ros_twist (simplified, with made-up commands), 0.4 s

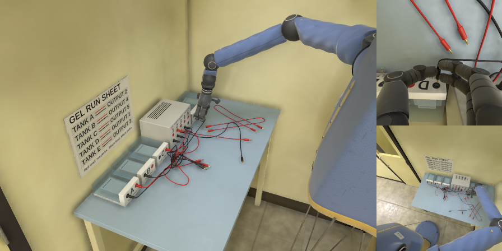R 860 -511 46, 15 2 -99, -8 100 1, 2, tips 0 -15 160, 15 8 161, -15 11 161. Base. Camera 136 843 1016, 43 -71 -55, -86 -51 -2

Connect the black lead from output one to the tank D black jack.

twist: {linear: {x: 0.006, y: -0.006, z: -0.001}, angular: {x: 0.00, y: 0.00, z: 0.00}}
gripper: {position: 0.000}
thumb: {thumb_x: 0.000, thumb_y: 0.000, thumb_z: 0.000}
index: {index_x: 0.000, index_y: 0.000, index_z: 0.000}
middle: {middle_x: 0.000, middle_y: 0.000, middle_z: 0.000}
cmd_vel: {linear: {x: 0.000, y: 0.000}, angular: {z: 0.000}}
